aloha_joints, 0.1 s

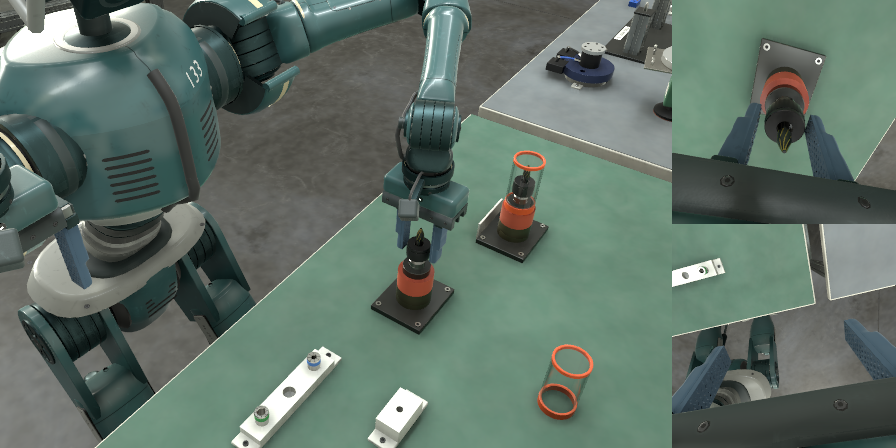R joints 146 72 -101 129 -49 111 -118, 257 -282 343, 0 0 -100, 0 -100 0, 110. L joints 112 55 -118 123 -85 75 155, 377 222 119, 0 0 -100, -100 -3 0, 44. Torso joints 414. Base. Camera 707 -419 767, -46 61 -65, 80 60 0
[1.956, 0.963, -2.065, 2.144, -1.479, 1.311, 2.711, 0.40, 2.543, 1.264, -1.769, 2.244, -0.860, 1.940, -2.053, 1.00, 0.414, 0.000, 0.000, 0.000]

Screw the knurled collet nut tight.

[1.956, 0.964, -2.064, 2.144, -1.479, 1.311, 2.712, 0.18, 2.544, 1.264, -1.769, 2.244, -0.860, 1.940, -2.053, 1.00, 0.414, 0.000, 0.000, 0.000]
